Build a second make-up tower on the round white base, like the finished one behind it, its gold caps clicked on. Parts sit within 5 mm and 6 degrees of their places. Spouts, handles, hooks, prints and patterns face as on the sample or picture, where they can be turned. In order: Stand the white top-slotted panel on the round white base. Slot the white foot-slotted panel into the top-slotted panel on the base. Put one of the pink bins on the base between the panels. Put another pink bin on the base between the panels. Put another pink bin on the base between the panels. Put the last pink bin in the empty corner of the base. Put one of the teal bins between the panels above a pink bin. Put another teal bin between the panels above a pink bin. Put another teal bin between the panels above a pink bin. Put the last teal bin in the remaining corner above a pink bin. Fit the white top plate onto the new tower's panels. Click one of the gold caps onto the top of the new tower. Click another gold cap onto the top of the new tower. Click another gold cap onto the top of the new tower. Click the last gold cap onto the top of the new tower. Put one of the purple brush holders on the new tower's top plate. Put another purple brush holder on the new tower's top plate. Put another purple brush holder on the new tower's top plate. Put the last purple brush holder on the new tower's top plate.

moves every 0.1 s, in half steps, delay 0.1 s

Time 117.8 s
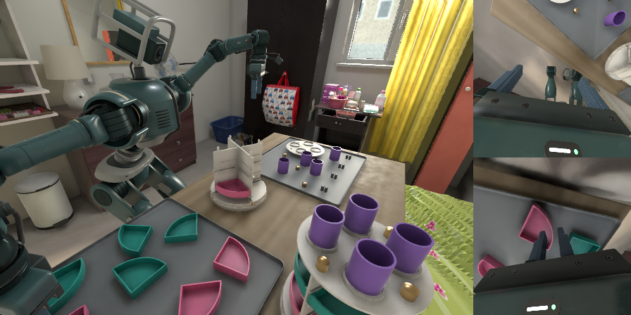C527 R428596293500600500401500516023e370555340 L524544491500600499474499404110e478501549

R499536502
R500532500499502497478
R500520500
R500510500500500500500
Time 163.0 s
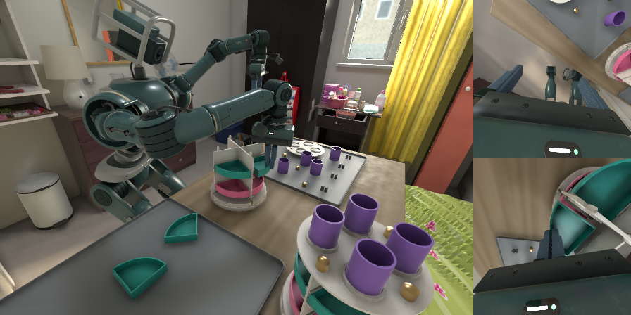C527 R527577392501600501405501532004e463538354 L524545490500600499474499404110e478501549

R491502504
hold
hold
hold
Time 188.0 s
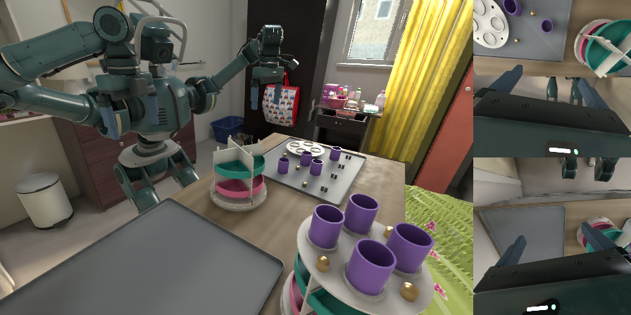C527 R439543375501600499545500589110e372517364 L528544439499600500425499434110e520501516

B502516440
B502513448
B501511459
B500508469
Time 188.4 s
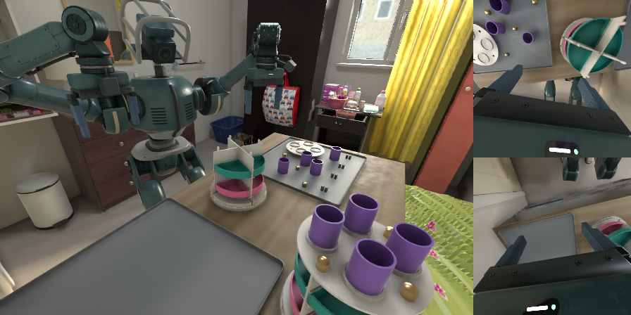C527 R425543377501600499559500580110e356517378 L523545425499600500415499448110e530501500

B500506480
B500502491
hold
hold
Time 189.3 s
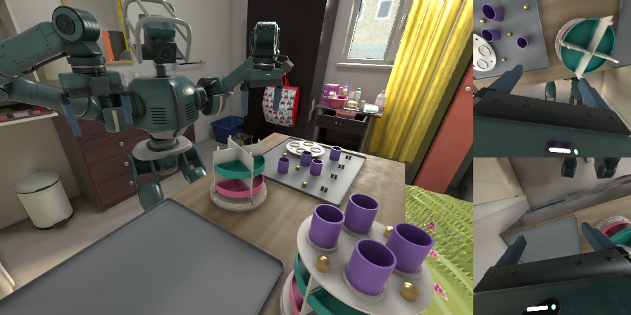C527 R420543378500600499563500577110e351517384 L522545421499600500412499452110e532501495

L543534541500518500500
L556544554500524500500
L565552562500530500500
L567556566500534500500
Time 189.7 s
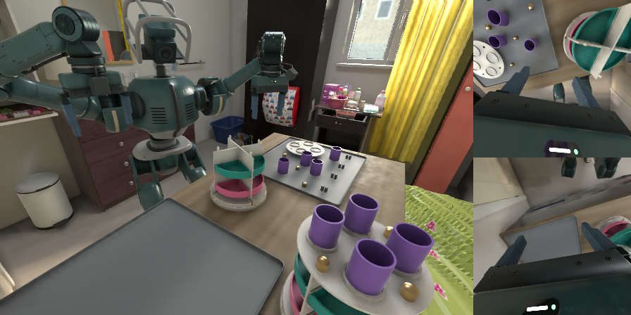C527 R420543378500600499563500577110e351517384 L530551429499600500407499464082e538506503

L567556566500534500500e528546567
L567554566500536500500e522546566
L567554566500536500500e519550564
L569556567502536501500e514552561
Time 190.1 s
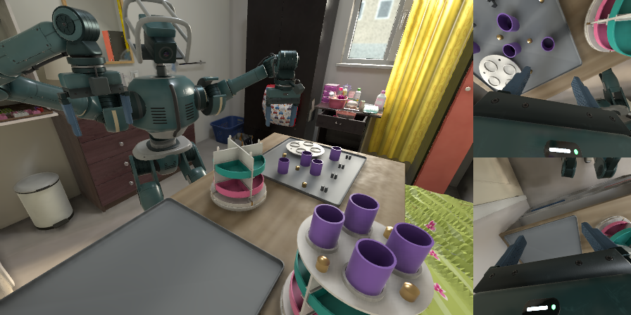C527 R420543378501600499563500577110e351517384 L544563443499600499401499489082e545517518

L570556565500538500500e508552562
L568556564500538500500
L566556565500536500500
L567556566501536498500
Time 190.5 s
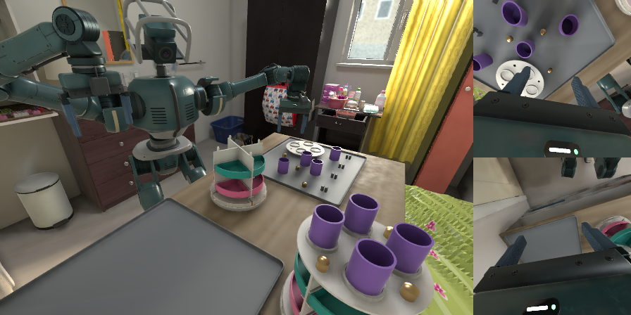C527 R420543378500600499563500577110e351517384 L559575457499600499401499516082e547528531

L568556564501536498500
L568556564500534500500
L564554559500532500500
L560548554500530500500
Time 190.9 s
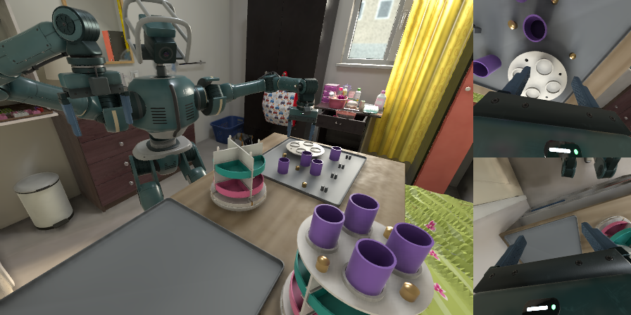C527 R420543378500600499563500577110e351517384 L574587471499600500409499541082e546538541

L546536543501522498500
L530524528501514498500
L515512514498508499500
hold
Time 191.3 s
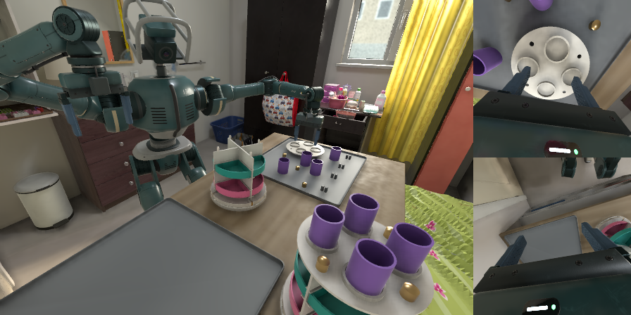C527 R420543378500600499563500577110e351517384 L584596481499600500417499556082e545542545

L500500500500500500500
hold
hold
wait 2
L498510499
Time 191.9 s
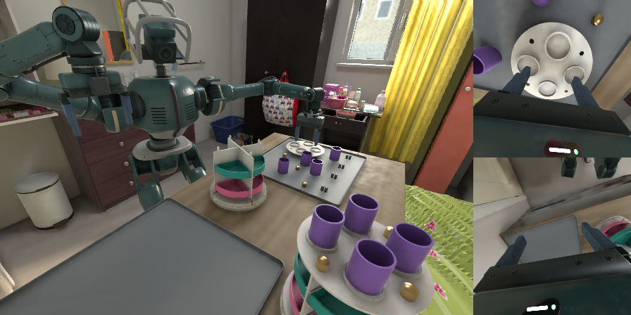C527 R420543378500600499563500577110e351517384 L584596481499600500418499557082e545543545

L500522500
L500530500501500498500
L500526500501498498460
L500516500500498500460
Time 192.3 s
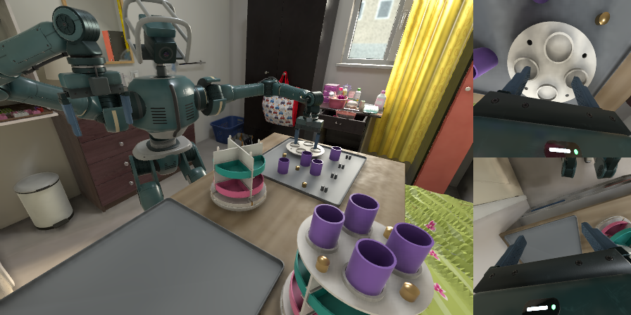C527 R420543378500600499563501577110e351517384 L584601481500600500418499557082e545543545

L500508500500500500460
L500502500500500500460
L500500500500500500490
L500500500500500500490
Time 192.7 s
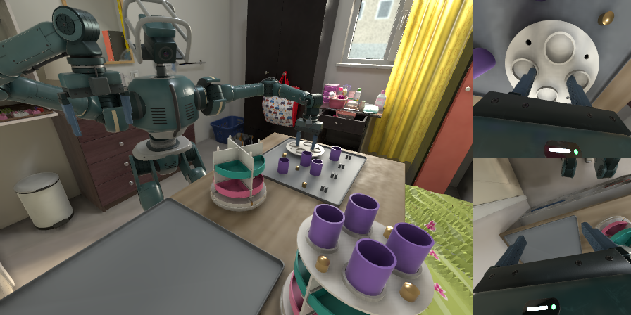C527 R420543378500600499563500577110e351517384 L584602481499600500417499556061e545544545

L500500500500500500490
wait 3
L500482500
L498466499
L495458497
L489460495
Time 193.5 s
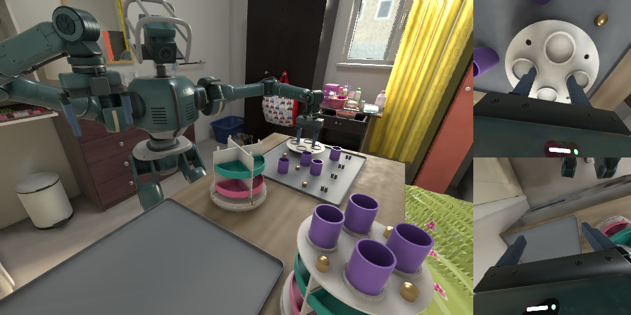C527 R420543378500600499563501577110e351517384 L584598481499600500417499556061e545543545

L476456490500498500500
L460446484500496500500
L445436475502494501500
L436428467500494500500
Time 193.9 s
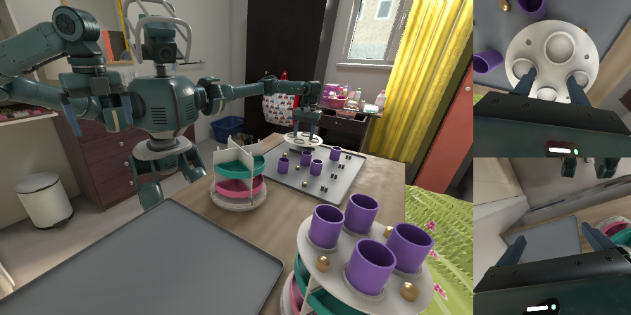C527 R420543378500600499563501577110e351517384 L578587479500600500416500554061e545542545

L431428456500494500500
L429434451500494500500e506458468
L427440443501494503500
L430446439
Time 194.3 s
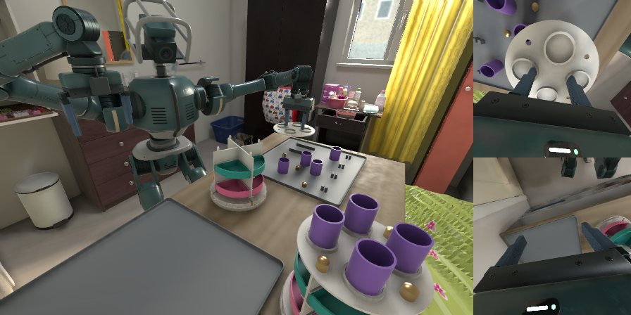C527 R421543378500600499563501577110e351517384 L563573469500600501414500550061e546536541

L432458431500496500500
L432464424
L433470422500496500500e497450430
L434472421499496502500e491448428
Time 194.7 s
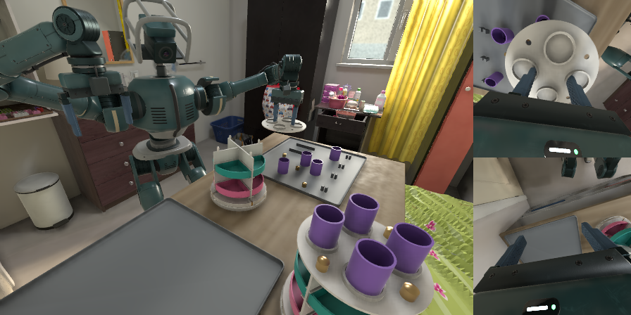C527 R420543378500600499563501577110e351517384 L548564454499600501412499548061e547526528

L433474418499496502500
L433476418497496501500
L432480420498494499500
L431480419500492500500
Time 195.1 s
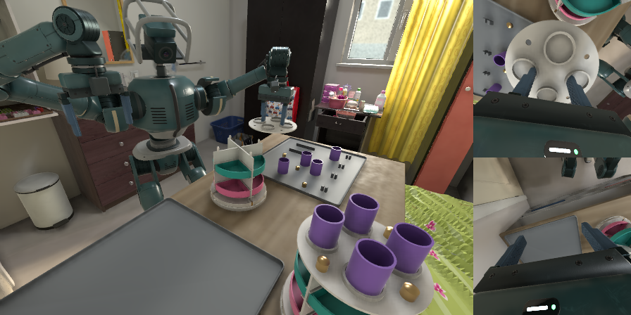C527 R420543378500600499563501577110e351517384 L534559436499600500411499545061e545516512

L431482419500492500500e466466415
L432484417499492502500e461468416
L433488418497490501500e456476416
L433492418498490499500e453484416
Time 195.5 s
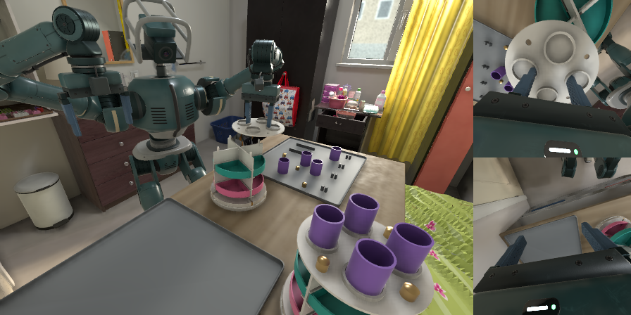C527 R420543378500600499563501577110e351517384 L519555418498600501408498539061e538509493

L437500420500490500500e451492420
L447508427500492500500
L464516444
L480518464497498501500
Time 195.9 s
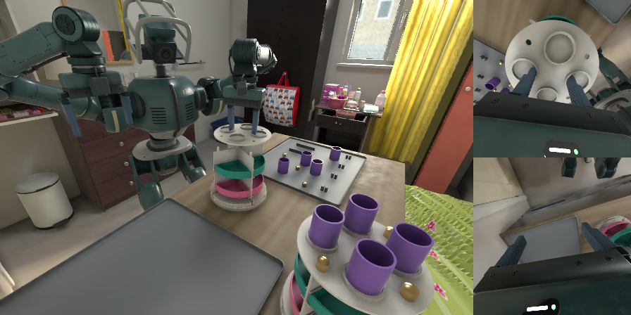C527 R420543378500600499563501577110e351517384 L506556402498600501406498533061e527507475

L495510482
hold
L500500500
hold
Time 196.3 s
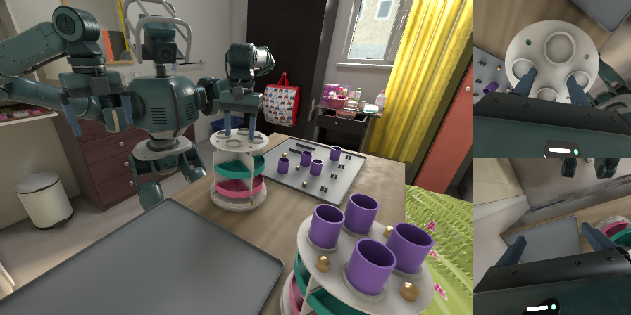C527 R420543378500600499563501577110e351517384 L504558398498600500405498532061e525508471

hold
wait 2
L502506501
L502512501
L502514501
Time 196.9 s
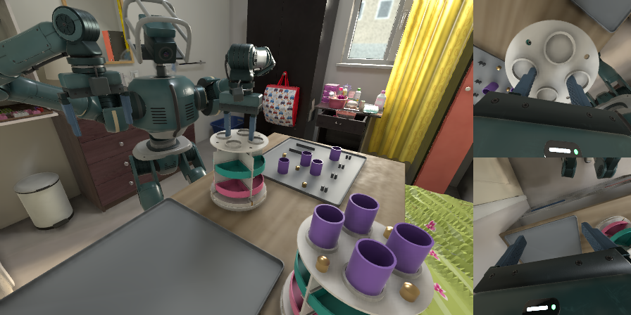C527 R420543378500600499563500577110e351517384 L504559399498600500405498532061e525508471

L502512501
L500512500
L500514500
L500514500
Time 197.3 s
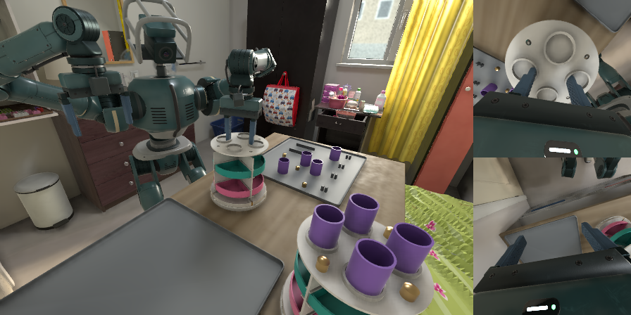C527 R420543378500600499563500577110e351517384 L505562399498600500405498532061e526509471

L500514500
hold
hold
hold
L499502502500500500510
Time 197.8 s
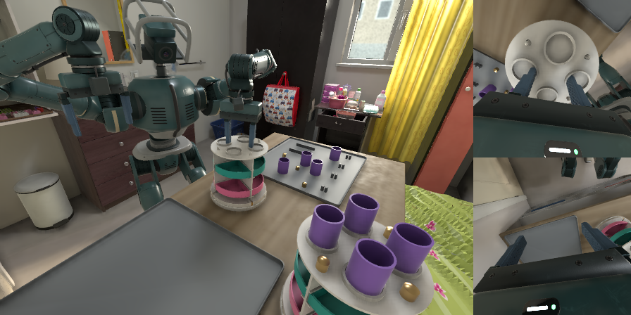C527 R420543378500600499563500577110e351517384 L505564399498600500405499532061e527510471

hold
L500500500
hold
hold
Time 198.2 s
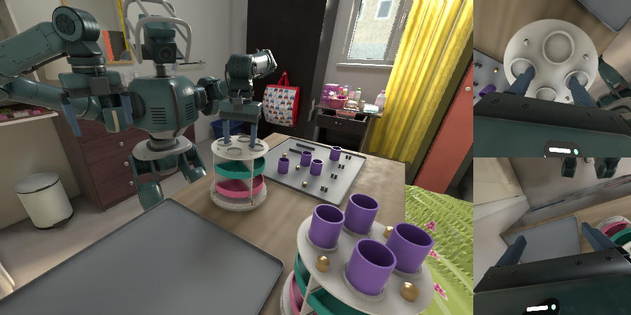C527 R420543378500600499563500577110e351517384 L505564399499600500405499532071e527510471

L500500500
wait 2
L500486500
L502474501500500500460
L511474505500500500460
